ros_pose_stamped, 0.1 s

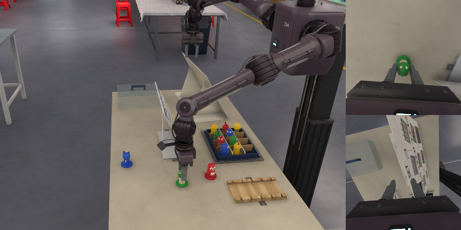R 441 -383 312, 0 0 -100, -99 12 0, 43. L 610 306 48, 0 0 -100, 4 -100 0, 35. Base. Camera 833 1320 840, -15 -88 -46, -99 16 3
right_pose: {position: {x: 0.4405, y: -0.3832, z: 0.3123}, orientation: {x: 0.662, y: -0.749, z: -0.002, w: 0.001}}
right_gripper: {position: 0.0426}
left_pose: {position: {x: 0.6098, y: 0.3057, z: 0.0483}, orientation: {x: -1.000, y: -0.018, z: 0.000, w: 0.000}}
left_gripper: {position: 0.0347}
base: {forward: 0.0000, left: 0.0000, turn_left: 0.000}

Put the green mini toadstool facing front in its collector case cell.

right_pose: {position: {x: 0.4414, y: -0.3830, z: 0.3121}, orientation: {x: 0.662, y: -0.749, z: -0.002, w: 0.002}}
left_pose: {position: {x: 0.6091, y: 0.3055, z: 0.0522}, orientation: {x: -1.000, y: -0.018, z: 0.001, w: 0.000}}
left_gripper: {position: 0.0268}
base: {forward: 0.0001, left: 0.0001, turn_left: 0.000}
